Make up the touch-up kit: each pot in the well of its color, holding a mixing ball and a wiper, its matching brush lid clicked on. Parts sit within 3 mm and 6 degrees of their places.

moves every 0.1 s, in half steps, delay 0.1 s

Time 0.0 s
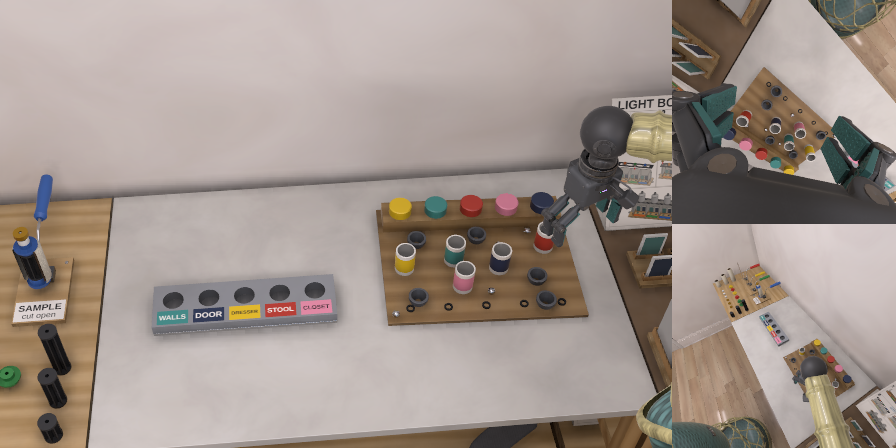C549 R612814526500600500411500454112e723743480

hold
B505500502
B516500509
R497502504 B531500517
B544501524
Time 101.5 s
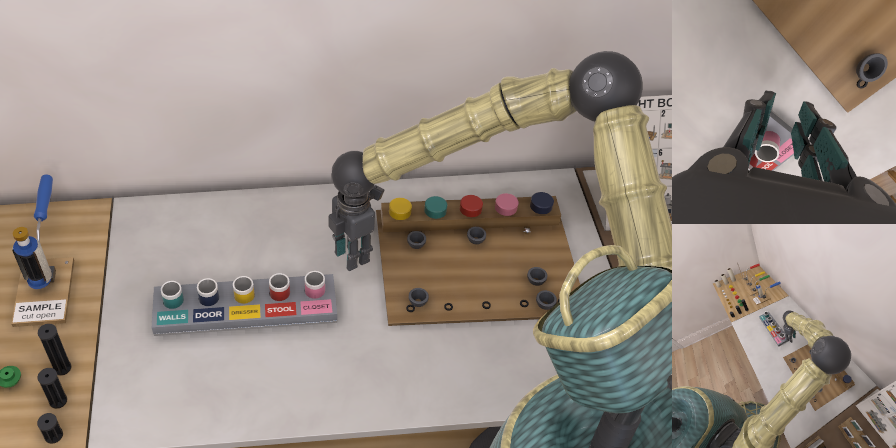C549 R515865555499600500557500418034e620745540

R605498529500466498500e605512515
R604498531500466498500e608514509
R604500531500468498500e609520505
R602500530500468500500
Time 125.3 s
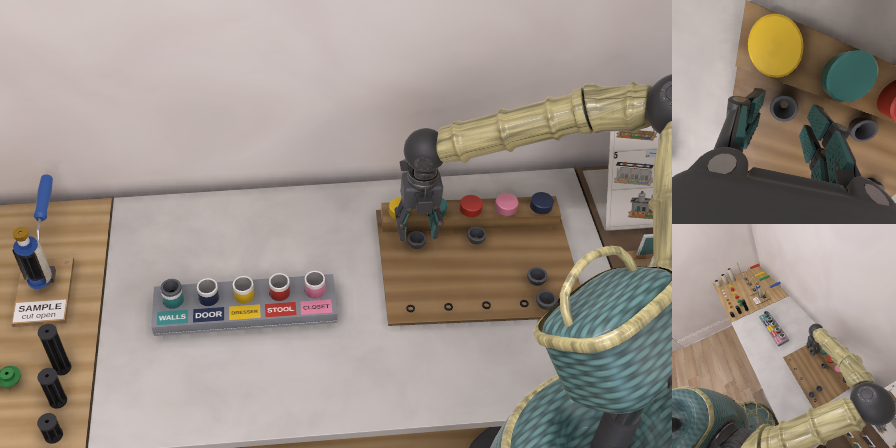C549 R545876579500600500600500509058e650766551

R500526500
R500514500
R500504498500500502500
R498500498
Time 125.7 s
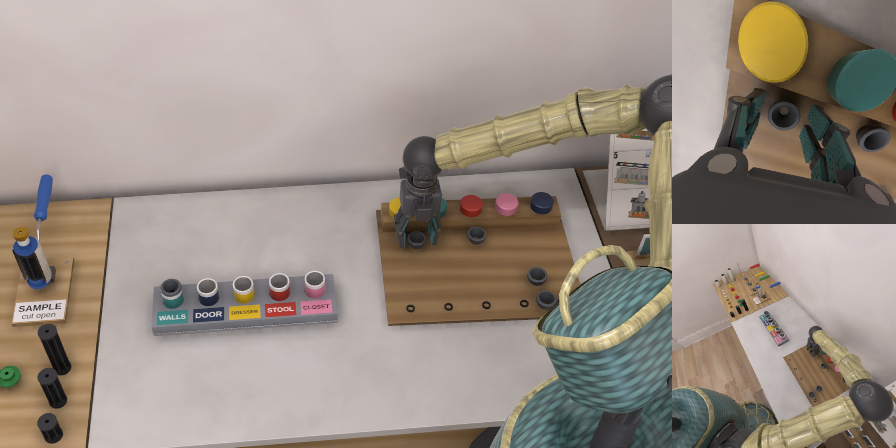C549 R545881579500600500600500509058e649768552

hold
R500500500500500500478
hold
R500500498
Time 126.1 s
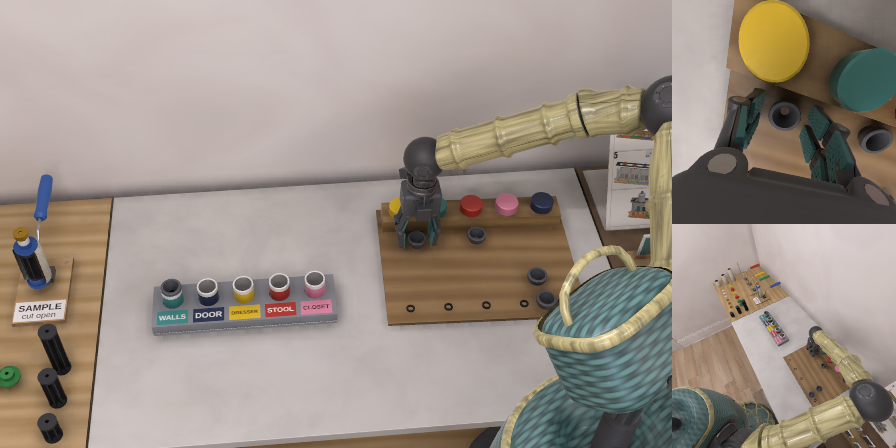C549 R545881579500600500600501508050e650768552

hold
hold
hold
R500488500
R498470500500502498500
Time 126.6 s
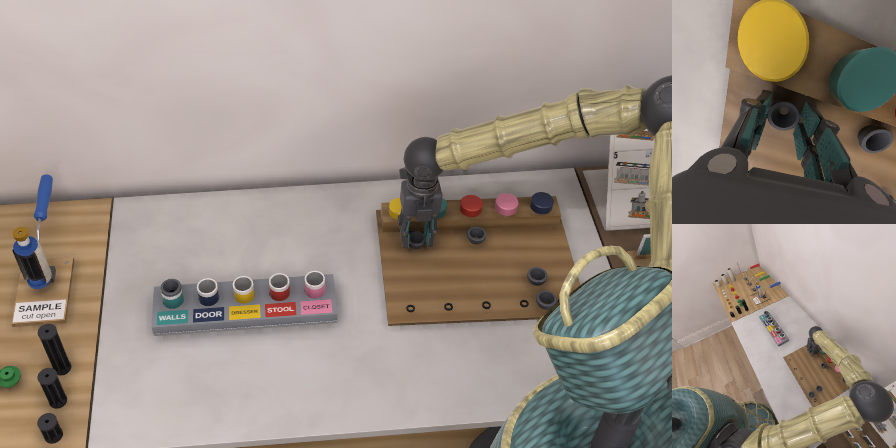C549 R545881579499600500600501508040e650768552

R487444496500506498500e501478492
R470426488500510500500
R445430478500522500500
R420444470500532500500
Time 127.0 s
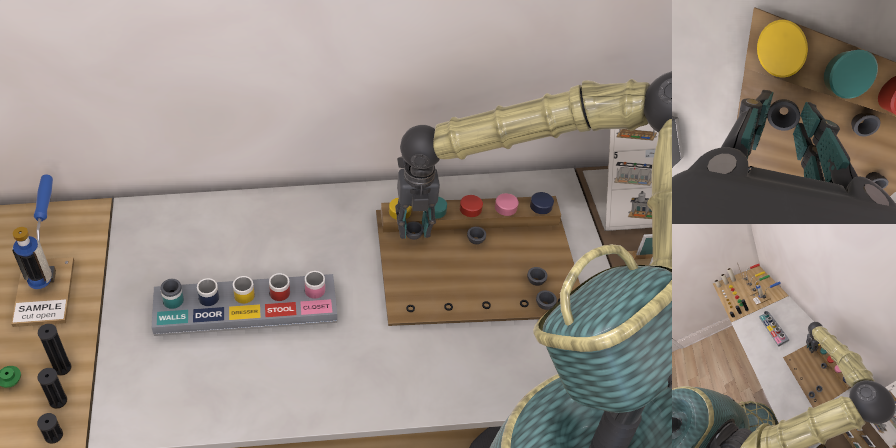C549 R541868577499600500600501502040e646761550

R405464465500538498500e413468489
R399478462500540500500e404476489
R399490462500542500500e399482488
R397494461500542502500e397484484
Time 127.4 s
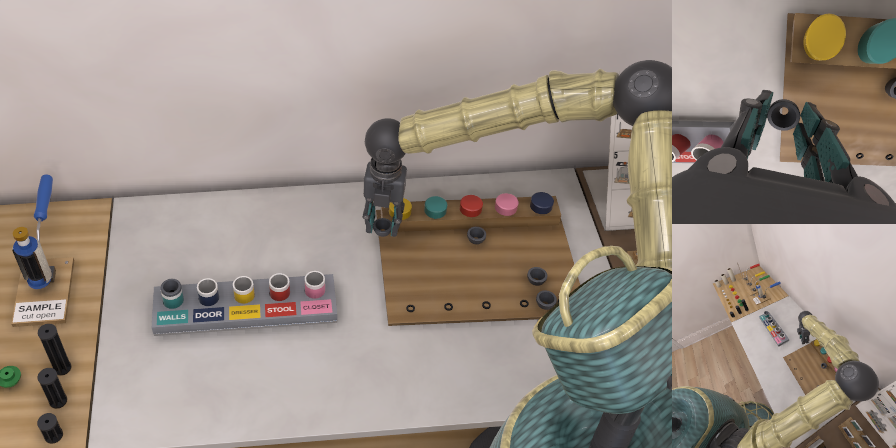C549 R520861569500600500596500473040e625754547

R397500461500542502500e398488482
R395500463500542500500e396492477
R397498463500542500500e397494474
R397500461502542502500e402498470
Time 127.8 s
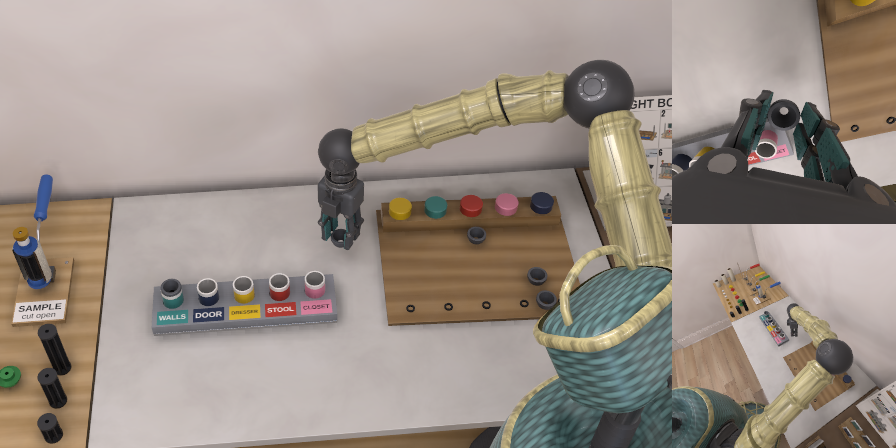C549 R497861561501600499583499444040e602753542

R397500461502542502500
R397500461500542500500
R397498463500542500500
R395500461502542500500e404514458
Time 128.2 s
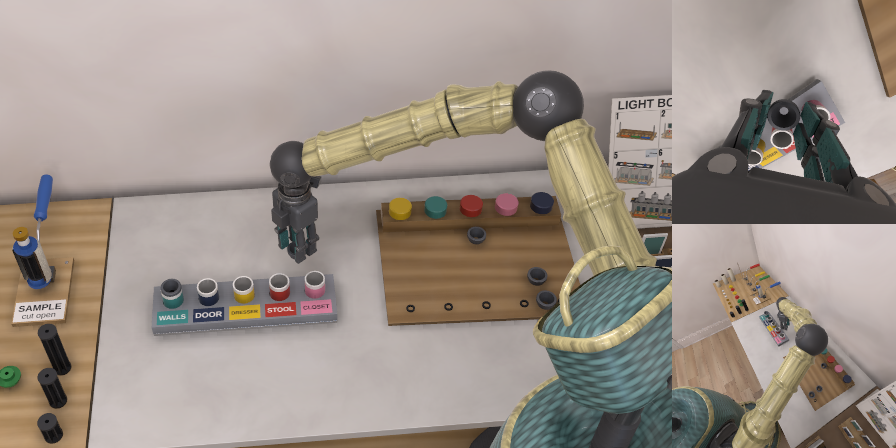C549 R475861553501600499560499420040e580753533

R397500461502540502500
R397500463502542502500
R403498464500540500500
R409500465500536500500
